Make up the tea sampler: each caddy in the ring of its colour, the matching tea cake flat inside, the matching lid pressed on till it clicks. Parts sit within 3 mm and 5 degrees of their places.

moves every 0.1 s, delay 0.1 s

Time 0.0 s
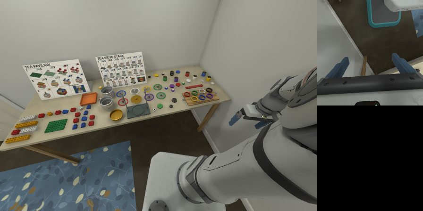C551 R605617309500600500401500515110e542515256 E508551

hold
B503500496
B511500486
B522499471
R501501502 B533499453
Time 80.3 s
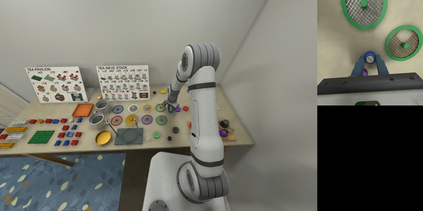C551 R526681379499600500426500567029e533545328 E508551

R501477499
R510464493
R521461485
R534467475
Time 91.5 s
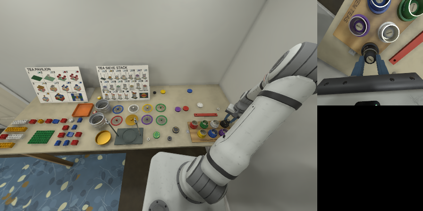C551 R626667346500600500426500567029e585536302 E508551

R499506499
R500502500501500500514
R500500500500500500507
hold
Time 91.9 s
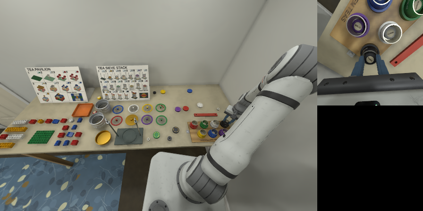C551 R626670346500600501426500567029e587538304 E508551

hold
hold
hold
hold
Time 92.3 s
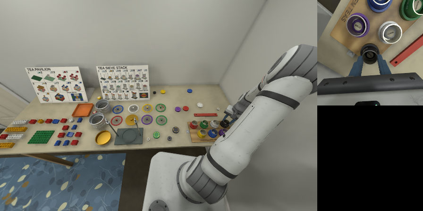C551 R626670346500600500426500567036e587538304 E508551

hold
R488493496500497500508
R474487492500494500500
R460487489501491500500
R453493486500491500500
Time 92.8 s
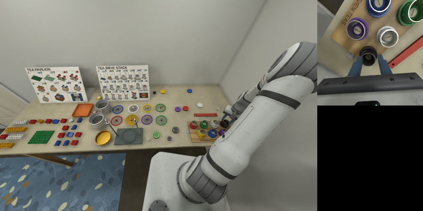C552 R621667344500600500423500564043e583535302 E508551

R449497485500490501500
R448498485500490500500
R448498485500490500500
R448499485500490500500
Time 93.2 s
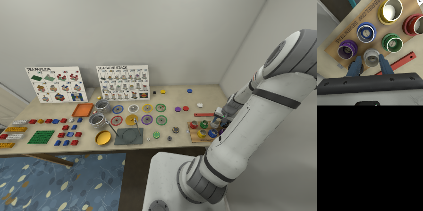C551 R602665339500600501415500553044e573528298 E508551

R448499485500489501500
R448500485500490501500
R452500486500491501500
R458500488500493501500
